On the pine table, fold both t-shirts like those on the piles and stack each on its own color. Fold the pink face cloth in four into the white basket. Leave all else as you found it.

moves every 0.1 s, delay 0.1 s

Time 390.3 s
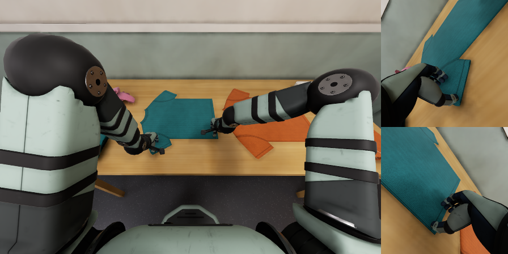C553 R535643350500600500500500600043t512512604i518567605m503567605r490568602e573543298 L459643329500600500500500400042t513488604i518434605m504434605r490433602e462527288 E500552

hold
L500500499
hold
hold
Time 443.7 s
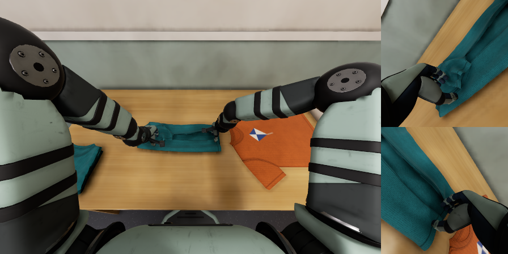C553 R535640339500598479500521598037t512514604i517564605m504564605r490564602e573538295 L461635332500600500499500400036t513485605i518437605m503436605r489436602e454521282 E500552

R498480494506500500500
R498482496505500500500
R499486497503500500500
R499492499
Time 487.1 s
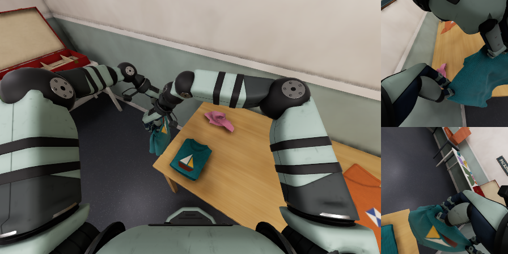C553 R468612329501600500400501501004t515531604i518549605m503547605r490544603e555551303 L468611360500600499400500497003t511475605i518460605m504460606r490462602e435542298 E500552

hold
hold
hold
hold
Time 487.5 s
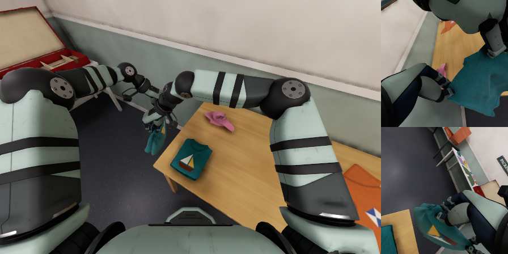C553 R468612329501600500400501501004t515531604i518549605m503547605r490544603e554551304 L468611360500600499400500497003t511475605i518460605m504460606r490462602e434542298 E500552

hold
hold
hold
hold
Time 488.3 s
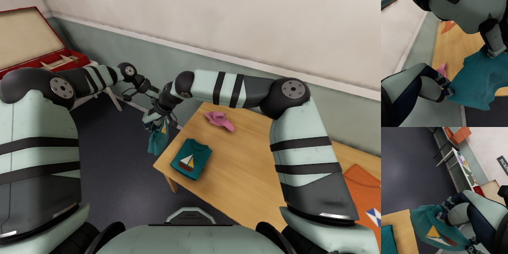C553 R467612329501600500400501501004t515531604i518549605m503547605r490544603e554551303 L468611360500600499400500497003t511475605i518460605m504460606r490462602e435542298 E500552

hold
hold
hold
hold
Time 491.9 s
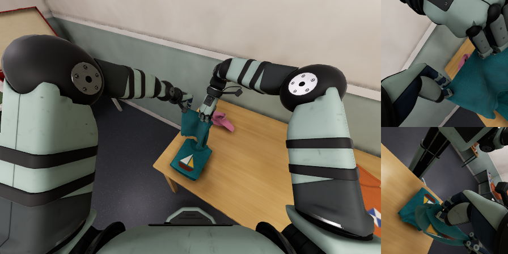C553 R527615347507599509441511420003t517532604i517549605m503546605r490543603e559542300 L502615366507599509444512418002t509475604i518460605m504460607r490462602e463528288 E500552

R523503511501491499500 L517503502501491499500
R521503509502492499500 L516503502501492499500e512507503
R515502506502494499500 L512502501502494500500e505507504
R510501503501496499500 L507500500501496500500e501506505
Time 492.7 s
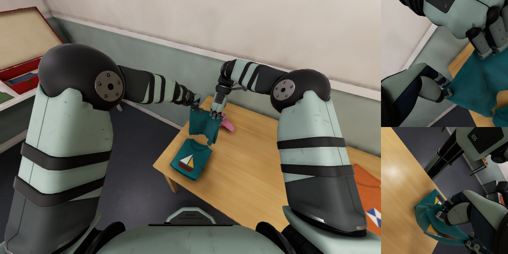C553 R537617353507599512453514413002t517533604i517549605m503546605r490543603e557545301 L510616367507599512455513412002t509475604i518460605m504460607r490462602e468530289 E500552

R500499498
hold
L498499499
R499499498 L497499499
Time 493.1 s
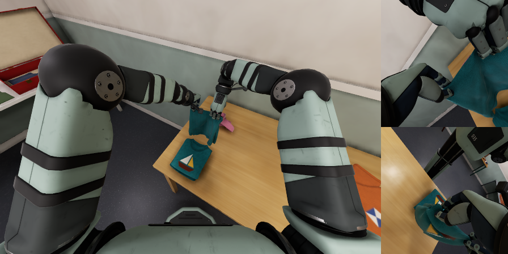C553 R537617353507599512452514413002t517533604i517549605m503546605r490543603e557545301 L509616367506599512455513412002t509475604i518460605m504460607r490462602e467530289 E500552

hold
hold
hold
hold
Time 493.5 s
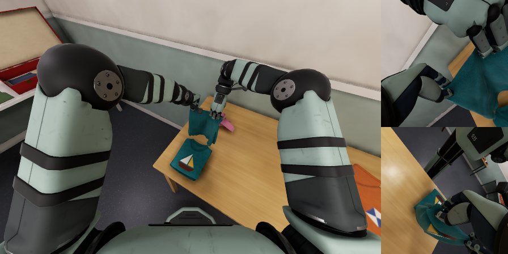C553 R537617352507599512452514413002t517533604i517549605m503546605r490543603e557545301 L509616367506599512455513412002t509475604i518460605m504460607r490462602e467530289 E500552

hold
hold
hold
hold
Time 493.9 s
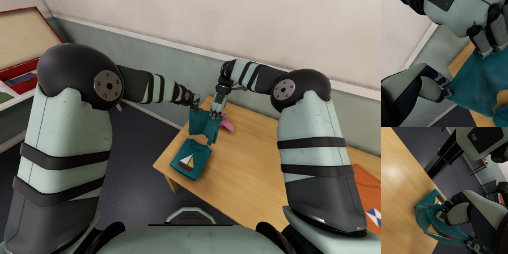C553 R537617352507599512452514413002t517533604i517549605m503546605r490543603e557545301 L509616367506599512455513412002t509475604i518460605m504460607r490462602e467530289 E500552

hold
hold
hold
hold
R500502500 L500502501
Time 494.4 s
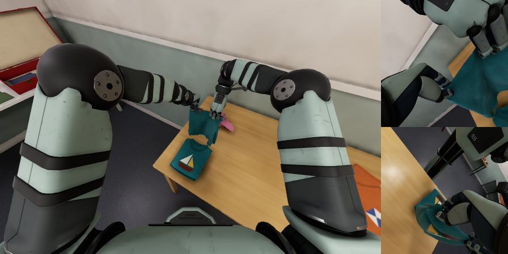C553 R537617353507599512452514413002t517533604i517549605m503546605r490543603e557545301 L509616368506599512455513412002t509475604i518460605m504460607r490462602e467530289 E500552

R501506502 L501506503
R501511504 L501512504501500500500
R502515505501500500500e502514506 L502515505
R501517503 L501517503501500499500
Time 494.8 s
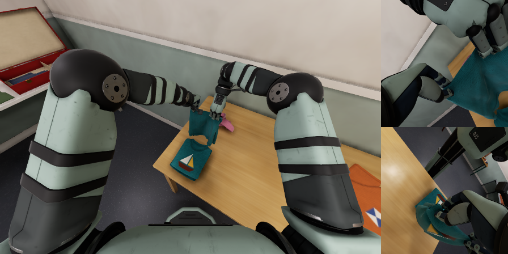C553 R537621355507599512452514413002t517533604i517549605m503546605r490543603e557548303 L510621369506599512455514412002t509475604i518460605m504460607r490462602e468534291 E500552

R501517500 L501516501502500499500
R499517496502500499500 L499516497502500499500e495512510
R497516493 L497516493502500499500e490511511
R494514488502500499500 L493514488502500498500
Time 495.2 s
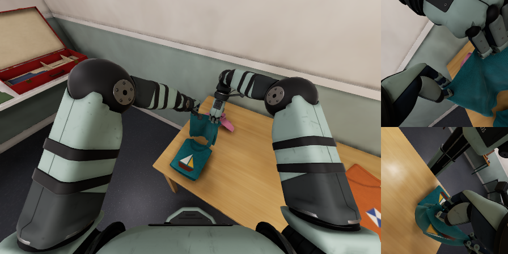C553 R537629354508599514453516413002t517533604i517549605m503546605r490543603e557550303 L510628369508599515456517412002t509475604i518460605m504460607r490462602e466538295 E500552

R491512484502500499500 L490513484502500499500
R491509482503500499500 L490510483503500499500
R491507482503500499500 L491506482503500499500
R491505481503500499500 L490505481502500498500
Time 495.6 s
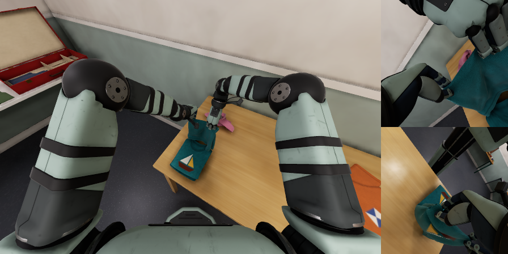C553 R534633348509598518453520414002t517533604i517549605m503546604r490543603e558546301 L506632363509598518456521413002t509475604i518460605m504460607r490462602e464537295 E500552

R490504481502500499500 L490504481502500498500
R490503481502500499500 L489503482502500499500
R489504480502500498500 L489503481503500499500
R490504480503500498500 L489504481503500499500
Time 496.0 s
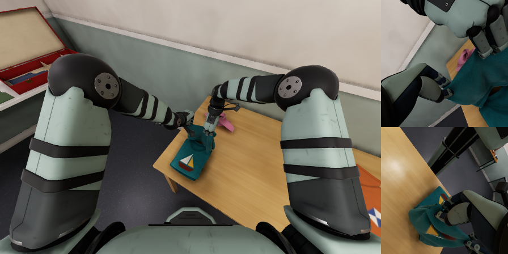C553 R529635341511597521453524415002t517533604i517549605m503546604r490543603e557541299 L502634356511597522456524413002t509475604i518460605m504459607r490462602e462535294 E500552

R490504481503500499500 L490505481502500498500
R491505482503500499500 L490505482503500498500
R491506482503500498500 L490506482503500498500
R491507481503500498500 L490508481503500499500
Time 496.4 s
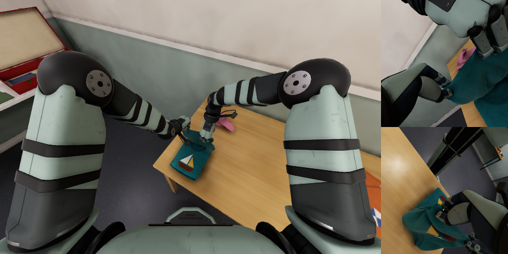C553 R526638334513596525454528416002t517533604i517549605m503546604r490543603e556538297 L498637349514596525457529415002t509475604i518460605m504459607r490461602e459535294 E500552

R490508481503500498500e498499499 L490508481503500498500
R491508482503500498500e498500500 L490509482503500498500
R492509483503500498500e495500500 L491509483503500498500
R491510483504500499500e492499499 L491510483503500498500
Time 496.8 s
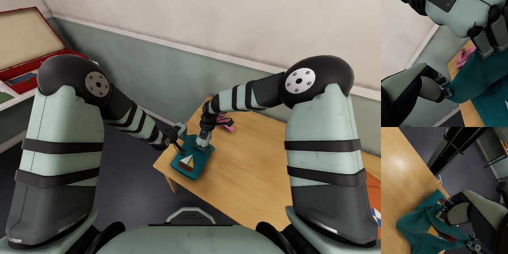C553 R522642326516594530455534417002t517533604i517549605m503546604r490543603e554537296 L494641341517594530458534416002t509475604i518460605m504459607r490461602e456537297 E500552

R491510483504500499500e492500500 L492510484504500498500
R492511483503500498500 L492511484504500498500
R492512484503501498500 L492512484504500498500
R493513485504500498500 L492514484503500498500
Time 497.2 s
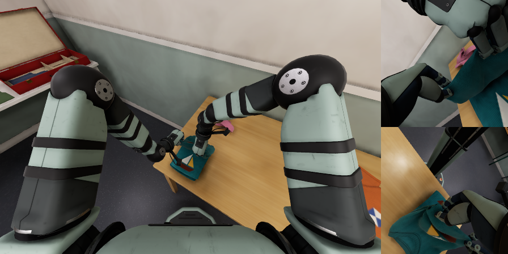C553 R518646321518592534455539419002t517533604i517549605m503546604r490543603e551537296 L491645336519592534459539418002t509475604i518460605m504459607r490461602e453545301 E500552

R493513485504500498500 L493514486504500498500
R493514485504500498500 L493514486504500498500e495544516
R493515485504500498500e492510504 L493514486504500498500e484553515
R493515486504500498500 L493515486504500497500e469559513
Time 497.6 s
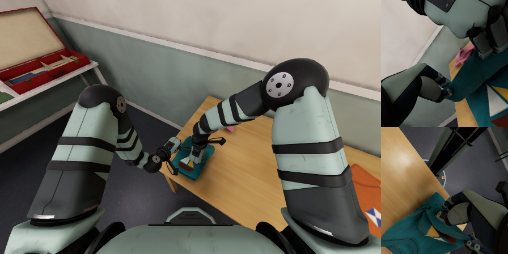C553 R515653314521589540457545422002t517533604i517549605m503546604r490543603e546539297 L488652330521589539460545420002t509474604i518460605m504459607r490461602e451561307 E500552

R493515486503500498500 L493516486504500497500e444565504
R494515488503500498500 L493515488504500497500e431563491
R494516488504500498500 L493514489505500498500e437559481
R494516488504500498500 L494514489505500498500e452551477
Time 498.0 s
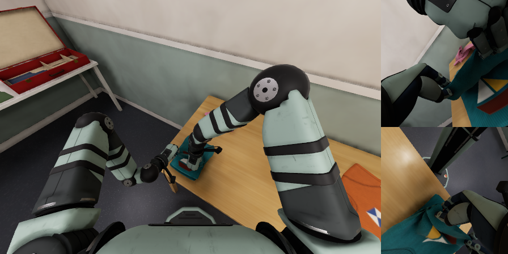C553 R513658311524587544458550424002t517533604i517549605m503546604r490543603e542542298 L486658326524587543462549422002t509474604i518460605m504459607r490461602e427586305 E500552

R496517488504500498500 L495517489505501498500e466545476
R496516489503500499500 L496516489504501498500m500510494e474536477
R496516489503500499500e492516505 L497515489504500498500e480532478
R496516489503500499500e496520508 L496515490503500498500e485528479
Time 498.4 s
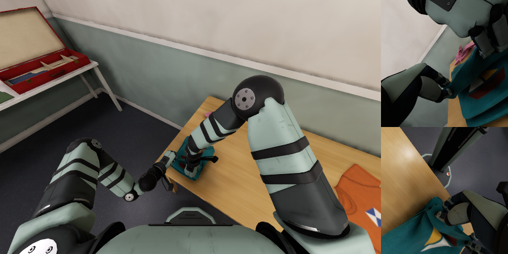C553 R511666307526584548460554426002t517533604i517549605m503546604r490543603e536548300 L483665322526584548463554425002t509474604i518460605m505459607r490461602e415604296 E500552

R496514490503500499500e499520508 L496514490503500498500e489522483
R497510493502500499500e500516506 L497510492e493515487
R499507495e501512505 L499507495502500499500e495510491
L500503497
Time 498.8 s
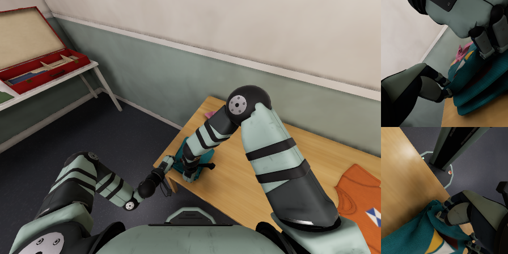C553 R509670304527582550461557428002t517533604i517549605m503546604r490543603e536555302 L482670319527582551464557426002t509474604i518460605m505459607r490461602e412611290 E500552

hold
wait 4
R502500499 L502500499
hold
L502499499
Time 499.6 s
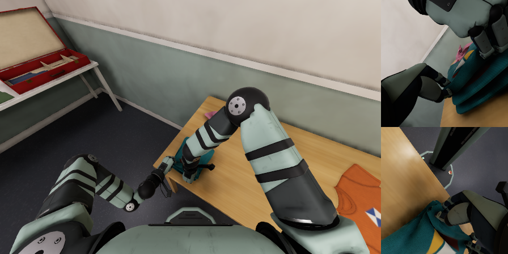C553 R509671304527582550461557428002t517533604i517549605m503546604r490543603e536555302 L482670319528582551464558427002t509474604i518460605m505459607r490461602e412612289 E500552

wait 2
R501500499t499520491 L501500499
Rt498512495i500493497m500500499r499504500 Lt505483494i499506497m498503496r499494501e495501496
R501501499t497496499i500505499m500510500r499513500 L500501499t504498499i500488502m498489499r499487501
R500501499501501500500t496485501i500513500m500515501r500517500 L499501499t503509500i500480501m499483499r499479501e492500495
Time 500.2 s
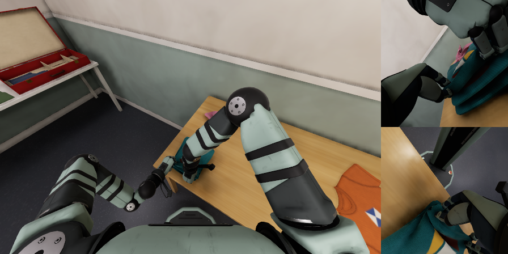C553 R509671304527582550461557428003t516533604i518549605m503547604r489545603e536556302 L482670319527582551464558427003t509473604i518459605m504457607r489459603e411612288 E500552

R499501499t497482501i500513500m500515501r501513499 L499501499500501500500t503512501i499480501m500480500r500481499e493500494
R499501500t498484501i500511501r501510499 Lt501512501i499484499m500486499r501488499e493500494
R500502500t499493500i500504500m500504500e501505502 L499501499t500506500i500493499m500494499r501494499
Rt500499500r500503500e503507503 L500501499499500500500t500501500i500498499e495501495
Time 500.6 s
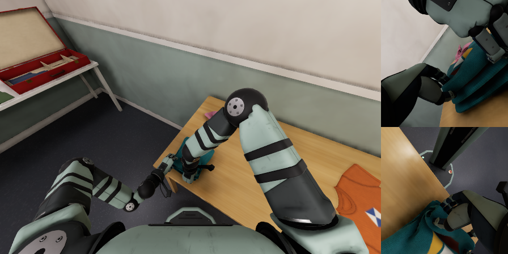C553 R509672304528582550460557429035t513516605i518563606m503563605r490561602e536557303 L482671319528582550464558427034t513484605i517438606m503437605r489439602e408613286 E500552

R500501499500500500500i500499500e505507503 L500501499e494501494
Re505507503 Le494502494
hold
hold
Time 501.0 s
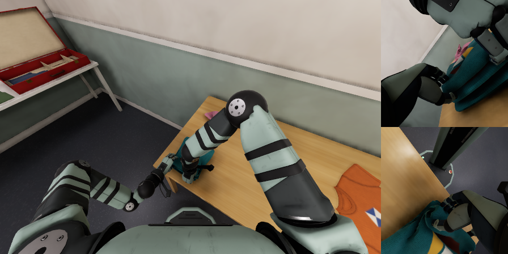C553 R509672304528582550460557428035t513516605i518563606m503563605r490563602e537558304 L481671319528582550464557426034t513484604i517437605m503437605r490437602e406613283 E500552

hold
R499496495 L498496495
R496492490499500500500 L495492490499500501500e490497491
R495487485498500501500 L492487486498500502500e482495485
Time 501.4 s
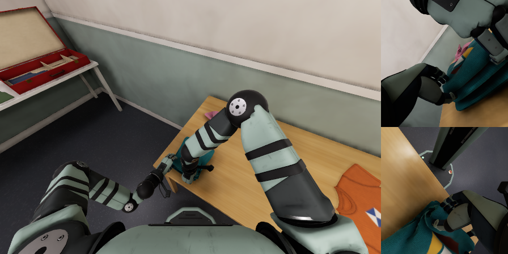C553 R508671302528582550460557428034t513516605i518563606m503563605r490563602e536557303 L480670317527583549463556426034t513484604i517437605m503437605r490437602e404613282 E500552

R496484483497501502500 L490484486498500502500e479493482
R500481489496507504500 L489482491497498502500e480491483
R505481498495513505500 L490482497495496503500e485488490
R512482503494516506500 L492483502494495503500e490486497
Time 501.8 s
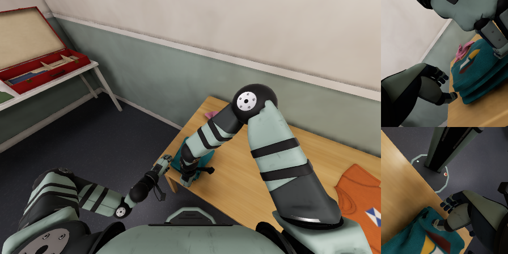C553 R508664298528586543451551429034t513516605i518563606m503563605r490563602e543552304 L475663314523586546464551422034t513484604i517437605m503437605r490437602e397610276 E500552

R517483504494516506500 L494483504494495503500e493485500
R520484504494516506500 L494484503494495503500
R522484504494516506500 L493484503494494503500
R524485504495516506500 L493485503494494503500
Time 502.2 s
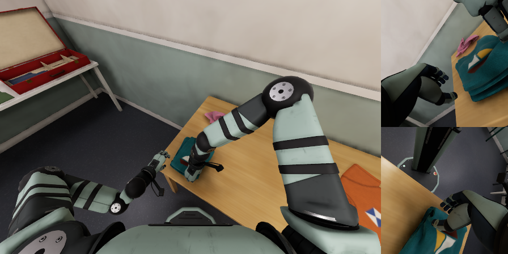C553 R515657299529592528432540439034t513516605i518563606m503563605r490563602e560549303 L472657315516590539468543415034t513484604i517437605m503437605r490437602e394604275 E500552

R525485505495516506500e549498493 L494486504494495503500
R525486505494516506500 L494486504494495503500
R524487505494516506500 L494487504494495503500
R521488504496515505500 L493488504495495503500
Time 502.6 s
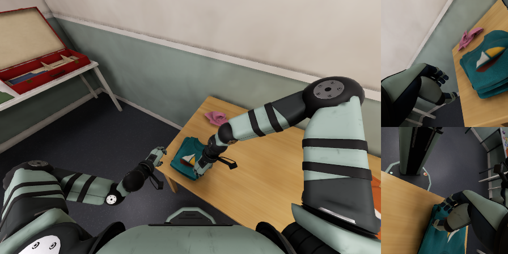C553 R524652301525596515416529454034t513516605i518563606m503563605r490563602e579548299 L468652317510594532473534410034t513484604i517437605m503437605r490437602e391594277 E500552

R518489503498514504500 L493489503496496502500e497452505
R516490503499513504500 L493490501496496501500e503444512
R516490504500513504500 L491491501496496500500e514442515
R517489505500514504500 L489492502496495501500e522444518
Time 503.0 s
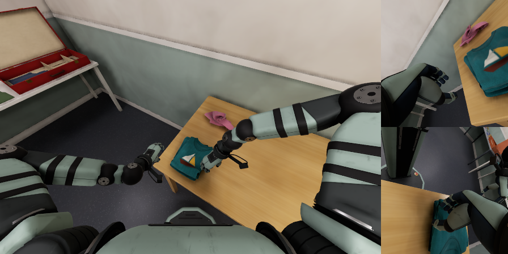C553 R531647303522597508407523471034t513516605i518563606m503563605r490563602e592547293 L465647319507596527478528407034t513484604i517437605m503437605r490437602e392573280 E500552

R518489504500516504500 L488491503495495501500e527447518
R519489505500517504500 L486490505495495501500e528451513
R520489505500517504500 L485490506495495501500e523460506
R519489505500517504500 L485490506495494501500e517469501
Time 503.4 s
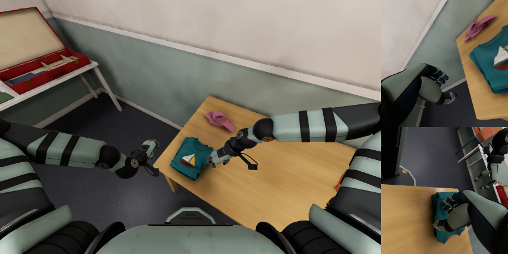C553 R539643305517598503402517494034t513516605i518563606m503563605r490563602e604548283 L459643321504598522485522404034t513484604i517437605m503437605r490437602e401553284 E500552

R519488505500517504500 L485489506495494501500
R519489506500517504500 L485490507495495501500
R519490506500517504500 L486490507495495501500
R520490506500517504500 L485490507496495501500
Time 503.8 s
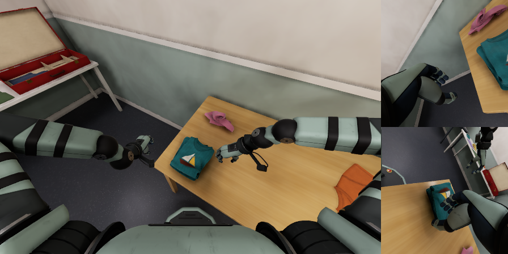C553 R546639308511599499402511519034t513516605i518563606m503563605r490563602e614550273 L453639325502599515492515401034t513484604i517437605m503437605r490437602e403545282 E500552

R519491506500516504500 L486491507496495501500
R517492506500515503500 L486492507496495501500
R512494504500511502500 L490494505497497501500
R508496502500507502500 L493496504498498500500
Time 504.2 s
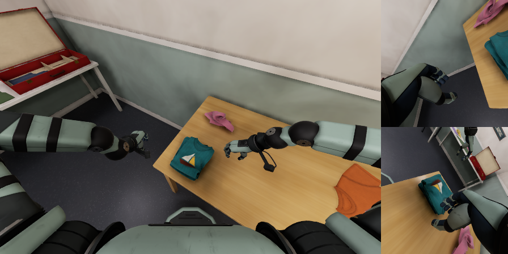C553 R553635311506600497409506540034t513516605i518563606m503563605r490563602e621554264 L447636328500600509499509400034t513484604i517437605m503437605r490437602e402541278 E500552

R504498501500504501500 L496498501
hold
hold
hold
hold
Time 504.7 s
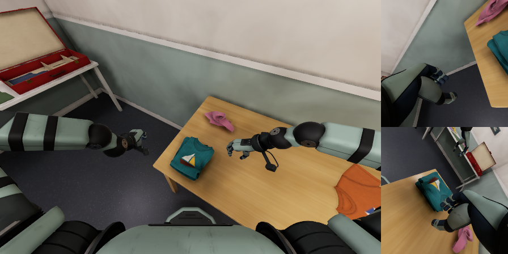C553 R554635311505600497409506542034t513516605i518563606m503563605r490563602e622555262 L447635328500600509499509400034t513484604i517437605m503437605r490437602e402541278 E500552

hold
R499499499
hold
R499499499
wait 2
R496501501501502500500
R491503503501505500500
